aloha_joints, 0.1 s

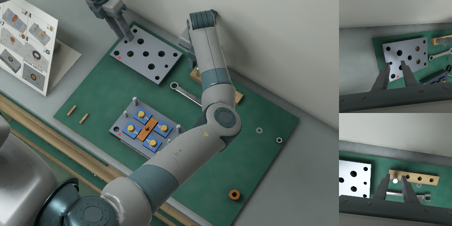R joints 66 12 -77 58 66 -84 45, 726 -87 68, 0 0 -100, -1 -100 0, 36. L joints 67 36 -85 73 -84 63 -150, 687 181 79, -1 -42 -91, 0 -91 42, 35. Torso joints 829. Base. Camera -10 -527 1658, 32 25 -92, 57 -82 -3
[1.167, 0.629, -1.479, 1.279, -1.463, 1.092, -2.613, 0.28, 1.152, 0.215, -1.342, 1.017, 1.150, -1.463, 0.785, 0.28, 0.829, 0.000, 0.000, 0.000]

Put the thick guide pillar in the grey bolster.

[1.167, 0.629, -1.479, 1.279, -1.463, 1.092, -2.613, 0.28, 1.154, 0.212, -1.342, 1.013, 1.151, -1.465, 0.784, 0.07, 0.829, 0.000, 0.000, 0.000]
